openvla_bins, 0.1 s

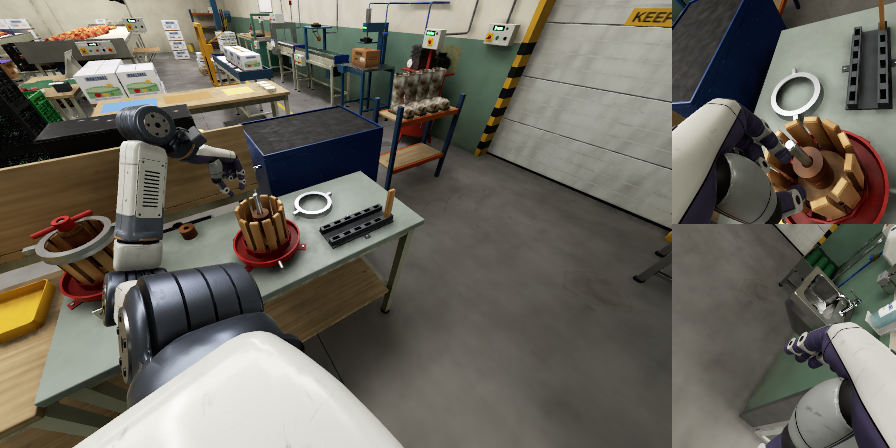R 612 156 -22, 0 74 68, 76 -44 48, 96, tips 15 -12 123, 21 106 124, 4 106 125, -13 107 122, -28 104 102. L -267 -93 622, 15 78 61, -44 61 -67, 12, tips 15 -28 124, 15 -67 126, 6 -43 74, -10 -41 66, -22 -39 60. Head 50 43. Camera 648, 0 -74 -68

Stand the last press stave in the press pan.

128 128 128 128 128 128 255 128 128 128 128 128 128 128 128 128 128 128 128 128 128 128 137 128 129 133 119 138 33 128 128 128 128 128 128 128 128 128 128 128 128 128 128 128 128 128
